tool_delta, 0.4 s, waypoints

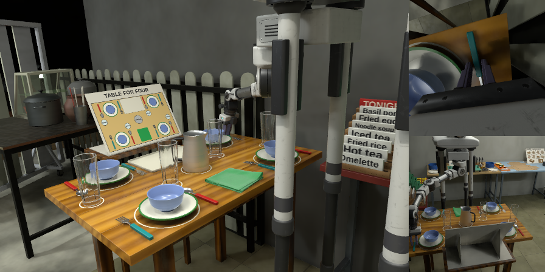R 96 459 1681, -17 97 17, 72 0 70, 22. Base. Camera 1216, -1 27 96, 100 5 0

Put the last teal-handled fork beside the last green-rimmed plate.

R504492444500501500500 B500500500
